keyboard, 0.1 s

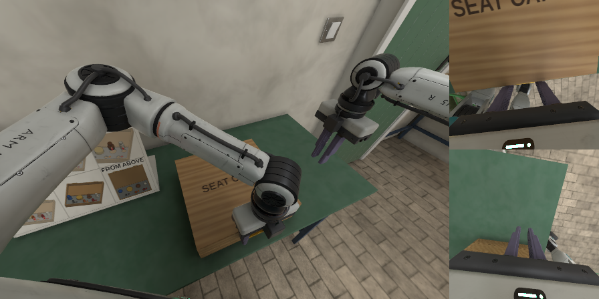R 303 387 342, 0 100 0, 38 0 -93, 20. L 83 473 140, 0 100 0, 93 0 38, 60. Base. Head 8 46. Camera 536, 0 72 69, 100 0 0

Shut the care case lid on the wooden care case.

R> z40 L> z25
